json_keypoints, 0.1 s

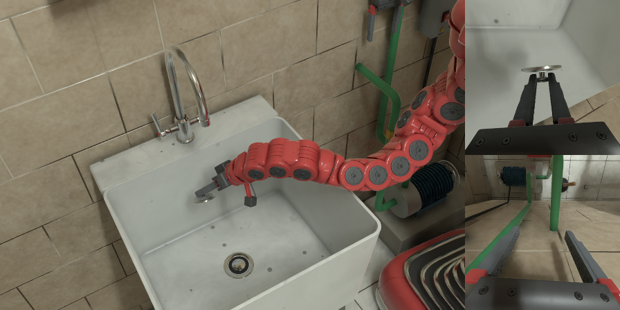R 592 53 394, 0 0 -100, 0 100 0, 80. L 368 764 254, 47 54 -70, -43 83 35, 19. Camera -538 963 1342, 66 -21 -72, -39 -92 -9
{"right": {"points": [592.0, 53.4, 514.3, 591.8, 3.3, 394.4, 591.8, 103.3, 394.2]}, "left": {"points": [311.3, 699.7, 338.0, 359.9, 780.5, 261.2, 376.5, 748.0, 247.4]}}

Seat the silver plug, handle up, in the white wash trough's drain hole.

{"right": {"points": [592.0, 53.3, 514.3, 591.7, 3.1, 394.4, 591.7, 103.1, 394.3]}, "left": {"points": [277.0, 712.0, 298.7, 325.4, 766.5, 202.8, 331.0, 748.1, 197.4]}}
